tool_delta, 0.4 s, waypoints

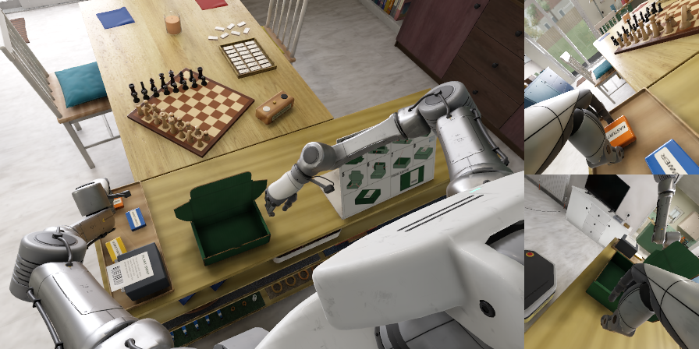R 107 936 522, 0 100 0, -90 0 -43, 15, tips 15 29 134, 17 73 135, 7 47 80, -11 44 71. L -448 1008 575, 0 100 0, 44 0 -90, 27, tips 13 -19 134, 17 -77 135, 7 -47 72, -11 -44 64. Base. Camera 1779, 5 82 58, 100 -6 0

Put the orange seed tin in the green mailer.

R500500500500501501501t500500499i500500499m500500499r500500500 L499500444499500499485t502477495i502521494m500499496r500499497 B500499500
